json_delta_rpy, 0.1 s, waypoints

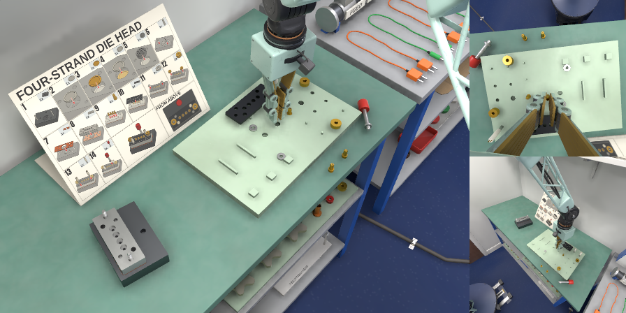R 831 -339 73, 1 0 -100, 22 98 0, 8. Camera 294 377 1041, 42 -44 -79, -72 -69 0

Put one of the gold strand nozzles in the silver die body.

{"arm": {"position": {"x": 9.2, "y": 91.8, "z": 20.0}, "rotation": {"roll": 0.2, "pitch": 0.8, "yaw": -0.5}, "grip": 0.00}}
